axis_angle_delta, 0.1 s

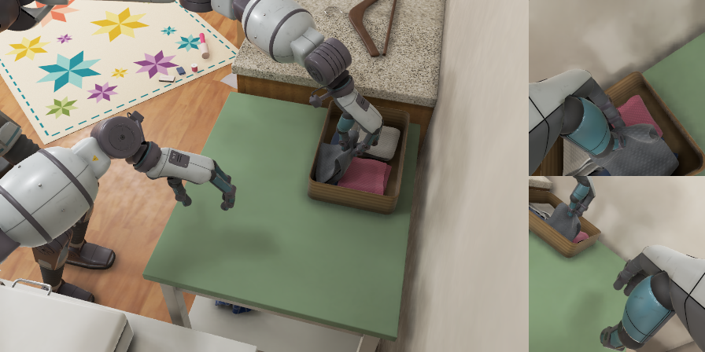R 707 -197 177, 17 3 -98, 98 13 17, 70, tips 21 13 153, 30 103 155, 5 103 155. L 1005 84 124, -11 0 -99, -99 6 11, 4, tips 20 -42 154, 29 -66 154, 7 -66 154. Camera 1004 -855 1079, -16 63 -76, 97 23 -1

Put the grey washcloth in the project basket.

right position: 0.0 0.0 0.0; rotation: 0.87 0.05 -0.49 0.2; gripper: 7.0; thumb: 0.0 0.0 0.0; index: 0.0 0.0 0.0; middle: 0.0 0.0 0.0
left position: 1.6 0.0 -0.7; rotation: 0.10 -0.99 -0.13 1.3; gripper: 0.0; thumb: 0.4 -2.6 -0.9; index: 0.0 1.5 -0.6; middle: 0.0 0.7 -0.3
